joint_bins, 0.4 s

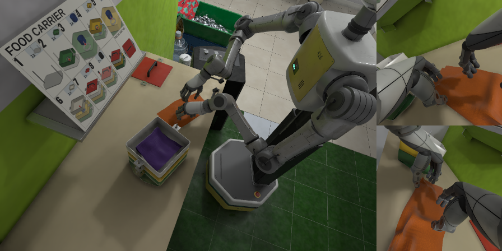R joints 30 47 -70 116 11 -48 55, 527 -98 883, 5 9 -99, 82 56 10, 48, tips 13 19 134, 25 83 136, 7 83 135, -11 84 131. L joints 10 7 -47 103 -24 -73 65, 547 13 884, 18 -15 -97, -98 -15 -16, 48, tips 13 -19 134, 25 -83 135, 6 -83 135, -11 -84 132. Torso joints 861. Base. Camera 618 697 1817, -8 -55 -83, -99 -7 14

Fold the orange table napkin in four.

182 136 88 101 215 185 66 118 128 128 128 128 128 128 128 128 128 128 128 128 138 117 112 113 117 89 180 119 128 128 128 128 128 128 128 128 128 128 128 128 128 128 128 128
